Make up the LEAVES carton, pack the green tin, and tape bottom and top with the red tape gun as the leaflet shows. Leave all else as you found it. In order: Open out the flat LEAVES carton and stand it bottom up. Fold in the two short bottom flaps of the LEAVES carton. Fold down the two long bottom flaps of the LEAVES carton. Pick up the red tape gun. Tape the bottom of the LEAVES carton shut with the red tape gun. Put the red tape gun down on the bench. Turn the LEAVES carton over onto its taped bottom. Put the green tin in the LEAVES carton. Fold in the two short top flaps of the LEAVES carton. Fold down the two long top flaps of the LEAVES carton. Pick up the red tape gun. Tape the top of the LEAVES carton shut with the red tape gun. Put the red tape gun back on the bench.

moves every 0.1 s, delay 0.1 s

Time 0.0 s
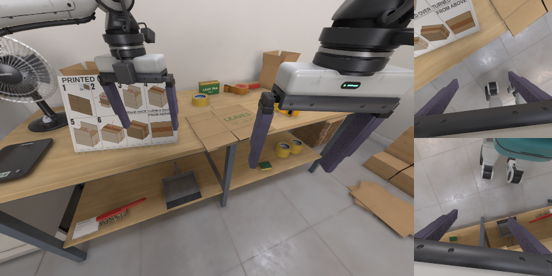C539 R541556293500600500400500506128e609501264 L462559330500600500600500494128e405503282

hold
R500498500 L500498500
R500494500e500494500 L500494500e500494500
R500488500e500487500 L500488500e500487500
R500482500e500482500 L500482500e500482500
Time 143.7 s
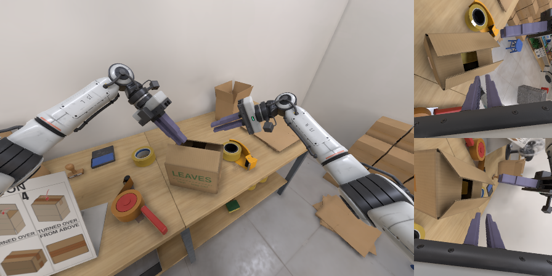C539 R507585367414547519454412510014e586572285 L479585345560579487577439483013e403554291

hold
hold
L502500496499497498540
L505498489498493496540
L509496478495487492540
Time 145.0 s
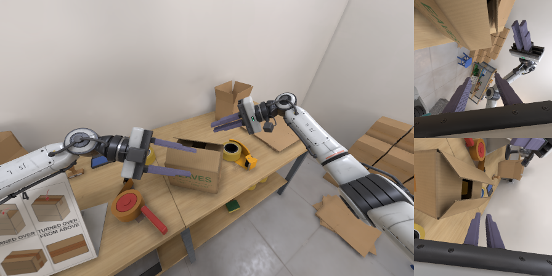C539 R507585367414547519454412510014e586572285 L491583318593533512516429568060e374565257

L503512491460478481500
L500515495459479483500
L498517497459479485500
L497517498462481489500
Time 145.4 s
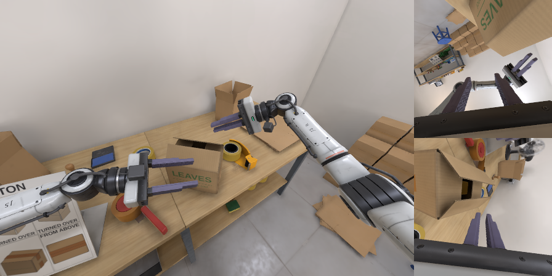C539 R507585367414547519454412510014e586572285 L492589313593518533468491594060e370565246

L496516500466484492500
L496515501471486494500
L495515501475487496500e499478513
L493516501475487498500e500478513
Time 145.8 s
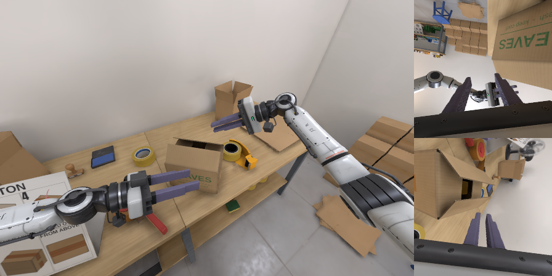C539 R507585367414547519454412510014e586572285 L491595313587524544450536579060e369558248

L492519500472486500500e501480513
L491521500470484502500
L489524499469482504500
L486526499468480507500
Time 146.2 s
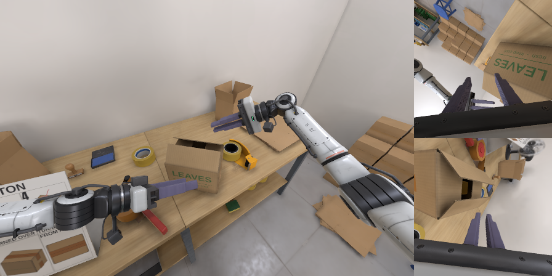C539 R507585367414547519454412510014e586572285 L487604314575545549435565539060e370548256

L482530498467477511500
L478531495469473516500
L472532493473470522500
L467531491479469527500
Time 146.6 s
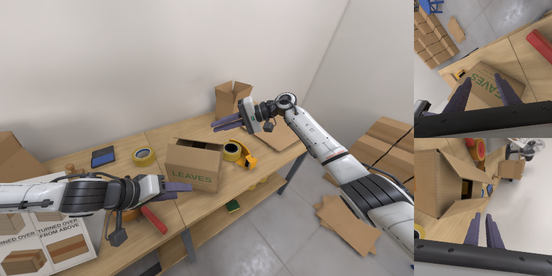C539 R507585367414547519454412510014e586572285 L478617312545579542419556481060e379543271

L464527490487469531500e554494557
L463522489496470532500
L464517488503472531500e567506545
L468512488507476528500e563512534
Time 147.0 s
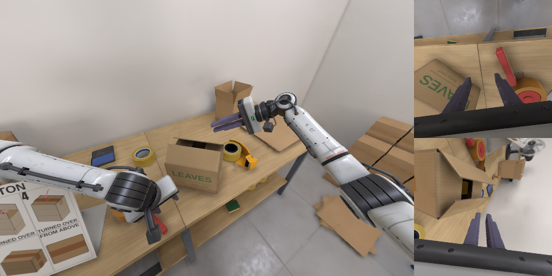C539 R507585367414547519454412510014e586572285 L462628307487592536423514438060e403543293

L475507489509482523500e554514523
L482505490509487517500e544510515
L488503493506492511500e530503509
L494501496503496506500e517502504
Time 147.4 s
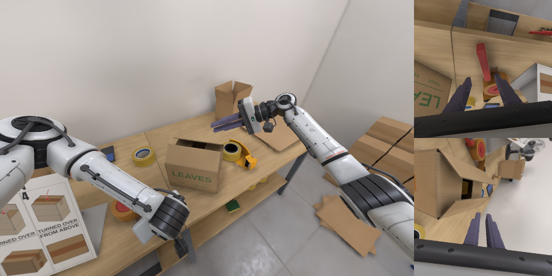C539 R507585367414547519454412510014e586572285 L452631303453579539438501422060e420547300

Le507502501
hold
hold
hold
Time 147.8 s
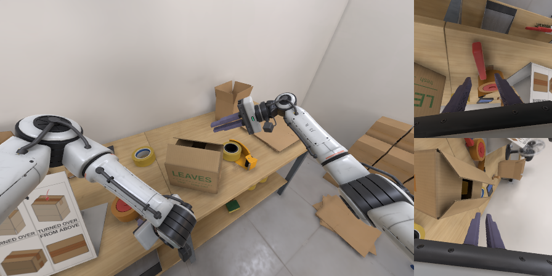C539 R507585367414547519454412510014e586572285 L451631302447575539440500420060e424547301

L494513505
L487526510
L485531512
L487528511
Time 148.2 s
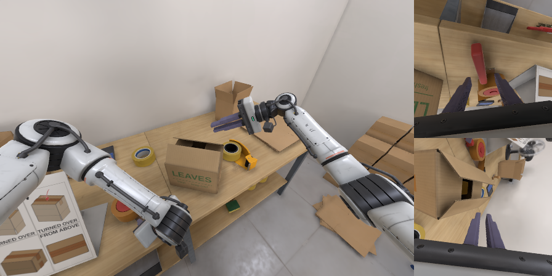C539 R507585367414547519454412510014e586572285 L447638305447575539441499420060e422549300

L490520508
L493512505
L496505503
hold
